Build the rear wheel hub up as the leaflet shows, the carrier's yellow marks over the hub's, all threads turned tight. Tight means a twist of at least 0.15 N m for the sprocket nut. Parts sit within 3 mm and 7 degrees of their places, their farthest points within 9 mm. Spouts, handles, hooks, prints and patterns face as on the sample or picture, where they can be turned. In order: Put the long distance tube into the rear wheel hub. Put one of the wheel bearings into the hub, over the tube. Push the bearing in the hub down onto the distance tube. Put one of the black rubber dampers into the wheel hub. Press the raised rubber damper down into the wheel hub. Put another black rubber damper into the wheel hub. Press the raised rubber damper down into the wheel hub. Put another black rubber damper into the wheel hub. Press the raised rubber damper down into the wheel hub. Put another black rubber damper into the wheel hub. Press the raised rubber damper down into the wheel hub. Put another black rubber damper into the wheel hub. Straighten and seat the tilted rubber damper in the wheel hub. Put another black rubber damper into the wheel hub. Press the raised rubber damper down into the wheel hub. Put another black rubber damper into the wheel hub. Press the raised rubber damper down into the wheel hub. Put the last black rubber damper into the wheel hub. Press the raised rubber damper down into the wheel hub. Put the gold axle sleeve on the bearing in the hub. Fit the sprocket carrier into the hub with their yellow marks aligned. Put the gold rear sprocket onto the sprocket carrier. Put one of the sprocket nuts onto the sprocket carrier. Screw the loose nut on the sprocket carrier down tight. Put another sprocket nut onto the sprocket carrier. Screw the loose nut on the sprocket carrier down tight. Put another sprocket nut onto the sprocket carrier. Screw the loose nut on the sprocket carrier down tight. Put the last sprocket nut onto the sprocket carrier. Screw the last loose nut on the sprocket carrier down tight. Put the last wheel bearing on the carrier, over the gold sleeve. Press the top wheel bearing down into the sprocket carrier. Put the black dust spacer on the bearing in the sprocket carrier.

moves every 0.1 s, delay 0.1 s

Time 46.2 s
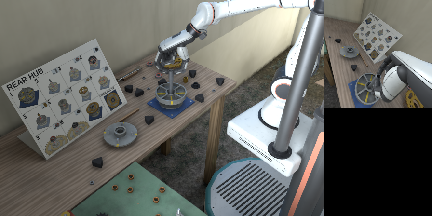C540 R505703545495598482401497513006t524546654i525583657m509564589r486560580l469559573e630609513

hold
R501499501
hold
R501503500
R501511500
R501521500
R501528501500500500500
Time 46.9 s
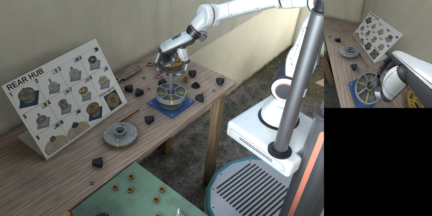C540 R505707545495598482401497513006t524546654i525583657m509564589r486560580l469559573e628608514

R501530501
R501530500
R501525500
R501518500
R502512500
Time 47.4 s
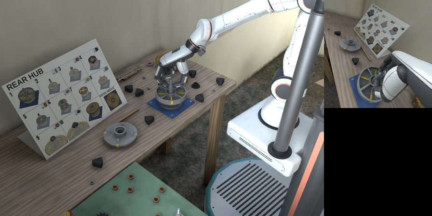C540 R505722546495598482401497513006t524546654i525583657m509564589r486560580l469559573e621608518

R501508500
R501505501t501504499i501496498
Rt500501500i500499500
R501500500t500499500i500501500
Rt500498500i500501500
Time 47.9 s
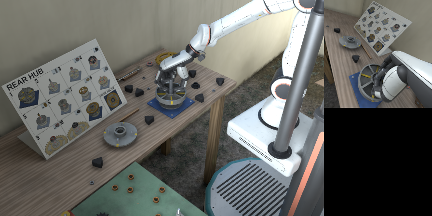C540 R506726546495598482401497513007t525546654i525583657m509564589r486560580l469559573e620608519

Rt500498499i500502499
Rt500497500i500502500
Rt500497500i500502500
hold
hold
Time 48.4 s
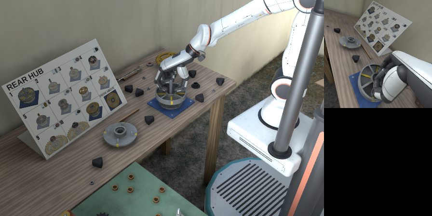C540 R506726545495598482401497513012t524542654i525587657m509564589r486560580l469559573e620608519

hold
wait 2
R499492506501500500500
R497486513t500497501i499502500m500500501r500500501l500500501
R494490527502499500500t499493500i498509499m500499507r501497504l499500504
R491499540504498499500t499492501i498511499m500497510r501498509l500497507
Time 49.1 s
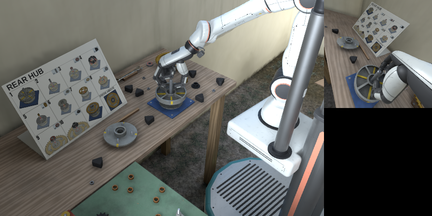C540 R504723552495599484401497512017t524538654i525590657m509563591r486559581l468559574e618608519

R488503548505499499500t499496500m500498511r500499506l501498505
R488505549505499499500m500500508r499499504l502497505
R488507549505499499500t500501500i500501500m500501505r499500503l501498504
R488508549505499500500m500501503l501498504
R489508546505499500500r500500503l500500503
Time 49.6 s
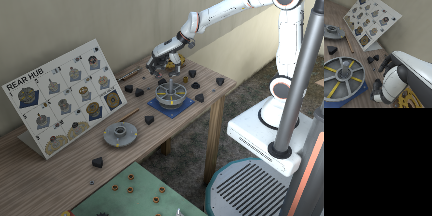C540 R497726579497600491400498509024t523535655i524598656m509562604r486557590l470555583e603611532

R490508544505499500500r500500503
R491508538505499500500m500500501r500500503
R492507531504499501500
R494506522504500501500
R497506515
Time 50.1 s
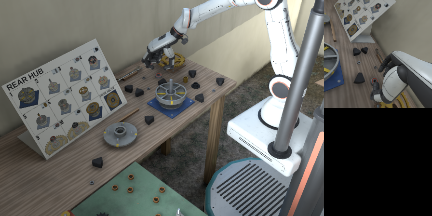C540 R492731597498600497400498507024t524535655i524599656m509562606r486557593l469555584e595615541

R499503507
hold
hold
hold
hold
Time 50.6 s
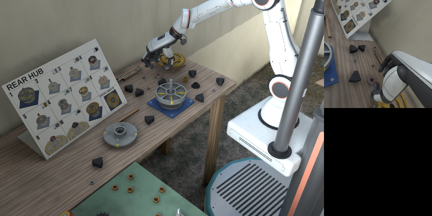C540 R491732600498600499400498507024t524535655i524599656m509562606r486557594l469555584e593616544

hold
hold
R501499499
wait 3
R502506499
R502515498
R502520497
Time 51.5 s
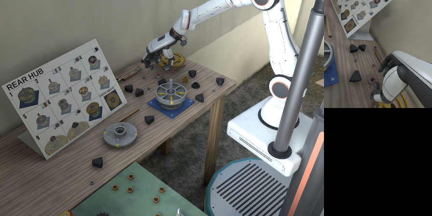C540 R491735600498600499400498507024t524535655i524599656m509562606r486557594l469555584e592617544

R501519497501499500500
R501515498
R501511499500500500500
R501505500
hold
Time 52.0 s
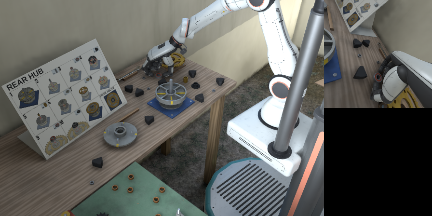C540 R491743599498600499400498506024t524535655i524598656m509562606r486557594l469555584e589619547

hold
hold
R502500500
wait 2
Rt501505500i501495500
hold
Ri500495500
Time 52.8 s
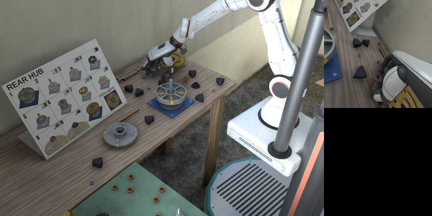C540 R492743599498600500400498507020t524537655i524596656m509562606r486557594l469555584e589619547

Rt500502500i500496500
Rt500499500i500499500
Rt500501499i501498499m500500496r500500497l501501498
R501501499t500502499i501497499m500499495r500500496l501501496
R501500499t500504499i500495499r500500496
Rm500500495r500500496l501501496
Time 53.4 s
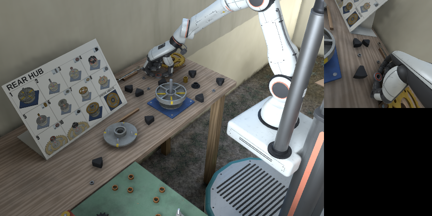C540 R492743599498600500400498507017t524539654i525593656m509562601r486557590l470556581e589619547

Rt500504499m500500495r500500496l501501497
Rt501505499m500500496r500501496l501501497
R501500500m500500496r500501496l500501497
Rm500500496r500501496l500501497
Rm500500496r499501496l500501497
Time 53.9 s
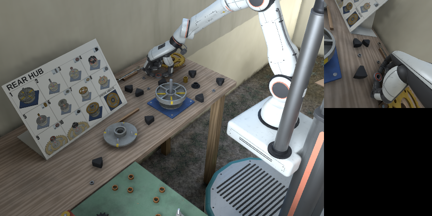C540 R492743599498600499400498507016t524539654i524592656m509562594r486558584l470558576e589619547

Rm500501496r499501497l500501497
R501494499500502500500
R501483498500505500500m500502498r500502498
R502472494500509501500
R504468488501513501500
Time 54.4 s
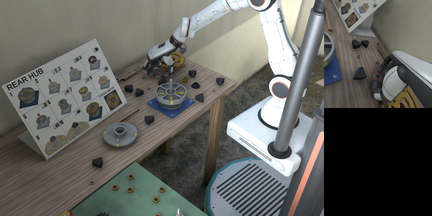C540 R492739599498600499401498512017t524540654i524592656m509563589r486560580l469559573e593616542

R505469483500515500500
R506474481500514500500
R506478481500513500500
R506481480500512500500
R506483481500511500500
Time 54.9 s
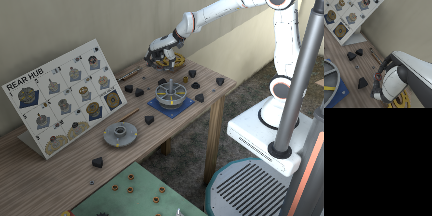C540 R494725590497600500407497537017t524540654i524592656m509564589r486560580l469559573e605610529

R505486482500510499500
R505488482500509499500
R505488481500509500500
R507488479500510500500
R507488477499512499500
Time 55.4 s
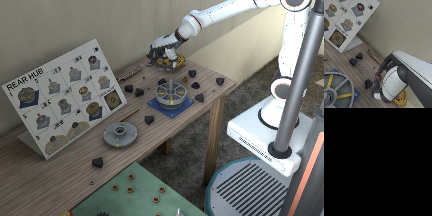C540 R497718581497600501415497553017t524540654i524592656m509564589r486560580l469559573e612609523

R507488475499513499500
R508485470500515500500
R511484465500517500500
R511484462499519499500
R511486462499519499500
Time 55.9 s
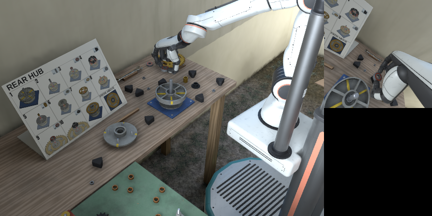C540 R502710563496600503435495576017t524540654i524592656m509564589r486560580l469559573e624608518

R511490464499517499500
R510495468499515499500
R507503476499512498500
R504509485499509498500
R502508493
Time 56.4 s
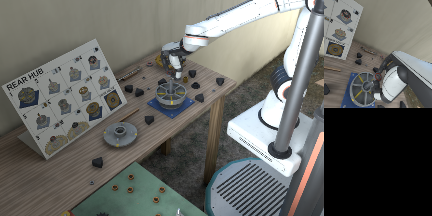C540 R506707548496600504458494590017t524540654i524592656m509564589r486560580l469559573e625608518

R502503498
R502500500499500499500
hold
hold
R501501500500500499500
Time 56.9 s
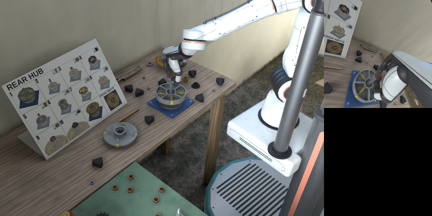C540 R507709546498600504462496592017t524540654i524592656m509564589r486560580l469559573e622608518

R502503500500500498500
R502504500
R501504500
R501505500t500504499i501495498r499501499
R501505500
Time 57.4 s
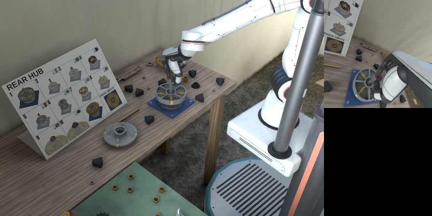C540 R507711546500600504462496592017t524540654i524592656m509564589r486560580l469559573e621608518

R501504501
hold
hold
R501499500
hold
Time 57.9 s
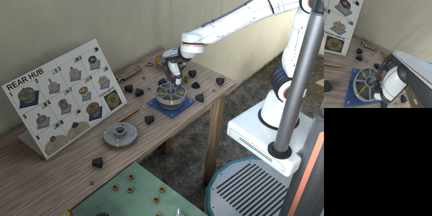C540 R507712546500600504462497592017t524540654i525592656m509564589r485561579l469559573e620608518

R501502500501500500500
R501505500
R501507501
R501507501t500503499i500496499
Rt500501500i500498500
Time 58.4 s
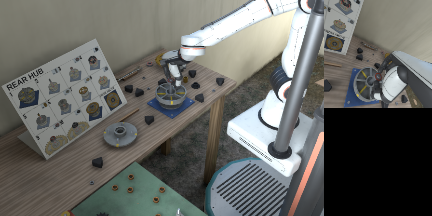C540 R507715546500600505462496592017t524539654i524592656m509564589r485561579l469559573e619608518

R501501500t500499500i500501500l500500501
Rt500499500l500500501
Rt500498500i500502500l501500500
Rt500498500i500502500l501500500
hold
Ri500501500m500500501r500499501
Ri500501500m500499507r500499502l500499502
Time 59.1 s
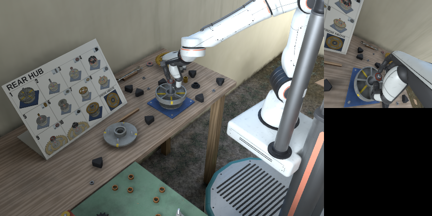C540 R507715546500600505462496592022t524537655i524595656m509564589r485561579l469559573e618608518

Rm500497510r500497509l501496505
Rt500501500m500498511r500498506l501497509
Rm500500508
Rm500501505r500500503l501500505
Rm500501503
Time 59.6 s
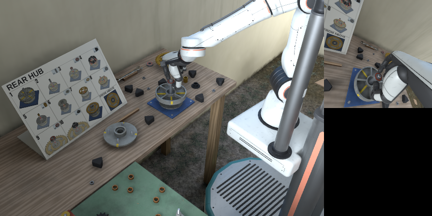C540 R507715546500600505462496592021t524537655i524596656m509562603r486558587l469556582e618608518

Rr500500503l501500502
R501500501r500500503
Rr500500503
R501500501r500500503
hold
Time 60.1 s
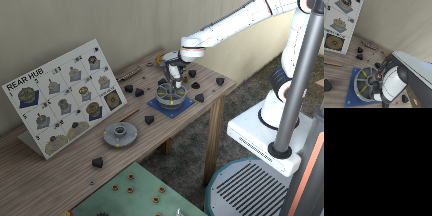C540 R507716546500600505462496592021t524537655i524596656m509562605r486558592l470556584e618608518

hold
R501492501t500499500i500501500
R501487501
R501490501497500504500
R500497501493500507500
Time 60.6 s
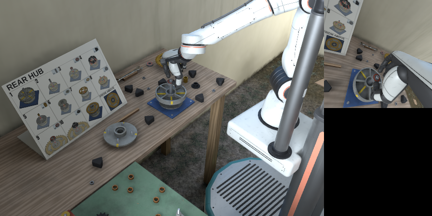C540 R507712546498600503462496592022t524536655i524597656m509562605r486558593l470556584e621608518

R501499501492500509500
R501500501492501509500
R500500501492501509500
R500500501493500509500
R501499501496500506500
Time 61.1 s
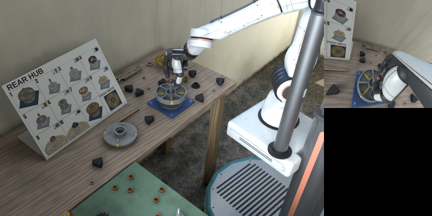C540 R505713546482598488462504592022t524536655i524597656m509562605r486558593l470556584e630609518

hold
hold
Rt500504500i500497500
Rt500509500i500492500
Rt500502500i500499500
Rt501505498i501496498m500500499r500500499l500500499
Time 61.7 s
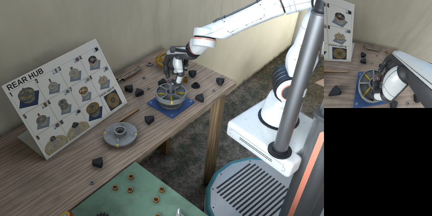C540 R505712546480597487462504592014t524542655i524592657m509562605r486558593l470556584e631609517

Rt500497500i500497500m500500501r500499501l500500501
Rt500501500
Rt500502501i500496501r500500501l501500501
Rt500504500i500496500
Rt500504500
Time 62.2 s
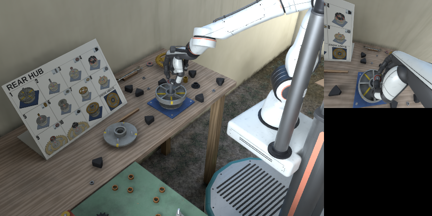C540 R505712546480597487462504592012t524542654i525589657m509562606r486557594l469556585e631609517

Rt500504500i500500499
Rt500504498i501493497m500500498r500500498l500500498
Rt502511494i503485493m500499495r500500496l500500496
Rt502517491i504479489r500500496l501500496
Rt502515493i504481490m500500495r500500496l501501496
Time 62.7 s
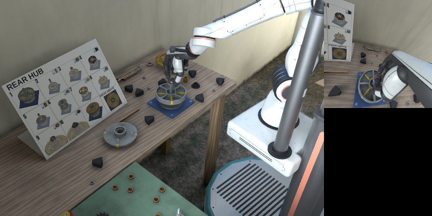C540 R505712546480597487462504592005t525548653i525587657m509562602r486557591l470556582e631609517

Ri504482491m500500495r500500496l501501496
Rt501513494i503483492m500500496r500501496
R500500499t501511495i502484493m500500496r500501496l500501497
R501506499499500500500t501510496i501486494m500500496r500501496l500501497
R501513499t501508496i501488494m500500496r500501496l500501497
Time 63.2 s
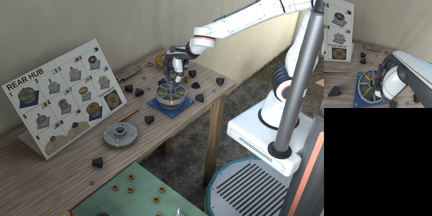C540 R505712546480597487462504592005t524548654i526587657m509562595r486558585l470558577e631609517

R501519499t501507497i501489495m500500496r500501496l500501497
R502523498t501508497i502489496m500501497r499501497l500501497
R502527498t502513496i503485495m500502498r499502498
R503527498t501517494i503482493
R503526499i503481491m500501499r500502499
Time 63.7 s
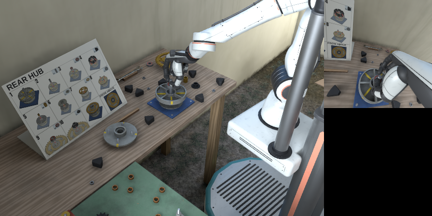C540 R505719546479597487462504592007t526547652i526587657m509563590r486559580l469559572e627608518

R502525499
R503525499t500514496i504481491
R503521499
R505520500t499511497i503483492
R506518501t498509498i501484492
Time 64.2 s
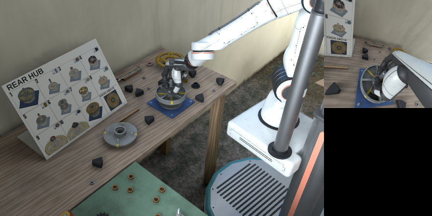C540 R504726545479597487462504592003t528551650i527586657m509564589r486561579l469559572e622608518

R507519501t498508499i501485493
R508521500i502486494
R508521500
hold
Rt498510499i502485494
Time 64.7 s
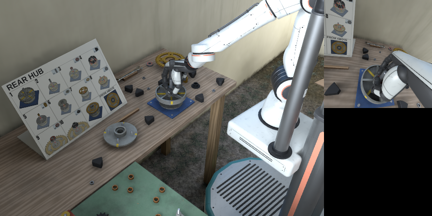C540 R504727546478597488461503592003t529551649i526586655m509564588r486561579l469559572e621608518

hold
R508518500t499508499i502488495
R508508500t500503500i501496499
R508496500t500499500i500501500
R507484501
R505474501
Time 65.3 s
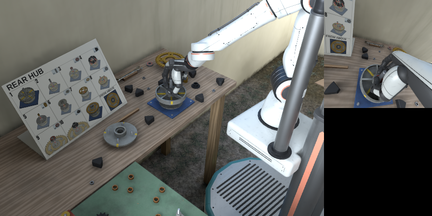C540 R505724546480597487462504592006t530549651i526588656m509564589r486561579l469559572e624608518

R503469501
R504471502
R507478504
R511485505t499502499
R508493503t499501500m500499502r500499502l500499502
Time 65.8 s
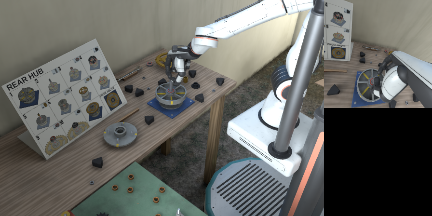C540 R508712546480597487462505592005t529550650i526587655m509564589r486561579l469559572e632609517

Rt498498503i500501501m500499508r500496505
Rt497496504i499502501m500497510r500498508l501498507
Rt497496504m500498510r500499506l501499505
R500499500t498498503i500499501m499500509r500500509l501498509
R494498499499500500500t499502501i500498500m499501505r500499506l501499506
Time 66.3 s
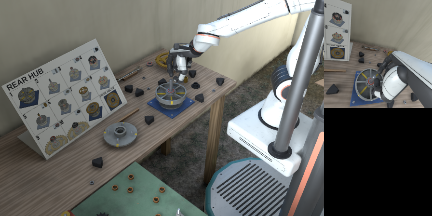C540 R509711547480597487462505592008t525546654i525588656m509561602r486558589l469556580e635609517

R489499497497500499500t499500500i500499500m500501503r500500505
R492506498
R498515500t500499500
R501519500i500499500
R502519500
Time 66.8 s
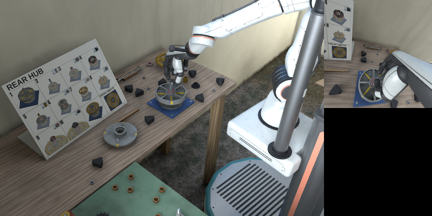C540 R506716546481597484462508592008t524546654i525588656m509561605r486557594l470556584e629608517

R501518500
R501517500t500502500i500498500
R501517501t500503499i500497499m500500499r500500499
R501516501t501508497i501493497m500500496r500500496l500500497
R501515500t501512495i502490495m500500495l501500496
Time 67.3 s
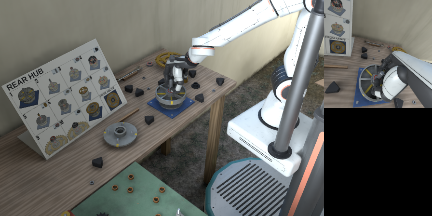C540 R506725546481597484462508592005t524547654i525585656m509561604r486558593l470556584e625608518

R502515500t501508498i501494498m500500495r500500496l501501496
R501515502m500500495r500500496l501501496
R502516501t500507499m500500496r500500496
R502517501t500508499m500500496r500501496l500501497
R502519501499500498500i500497501m500500496r500501496l500501497
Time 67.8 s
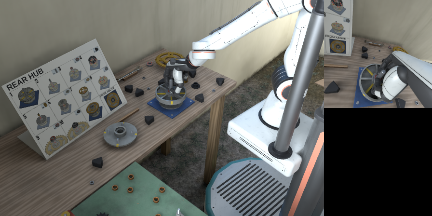C540 R506726546479597485462506592001t525548651i527580651m509562595r486558586l470557577e623608518

R502521501m500500496r499501496l500501497
R502523501m500501496r499501496l500501497
hold
Rt500511499i500496501m500502498r500502498l500501498
Rt500512499i500495501r500502498
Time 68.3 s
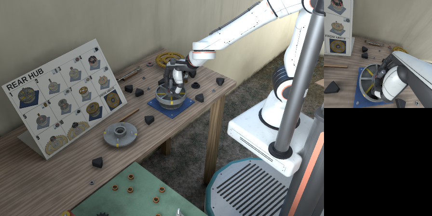C540 R505727546479597485462506592002t526548650i527580651m509563590r486559581l469559573e622608518

Rt501513498i501495500m500501499
R502520500t500510499i500496500
R502509501t500503500i500498500r500500501
R502497501t500499500i500501500r500499501
R502484500m500500501
R500473500500500501500
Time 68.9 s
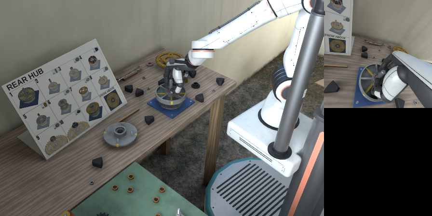C540 R506724546481597485462507592005t526547651i527581651m509564589r486559581l469559572e625608518

R501469501501500501500
R503472501
R507479503501500500500
R511486504
R508493503t500499502i499504503m500498507r500499503l501498505
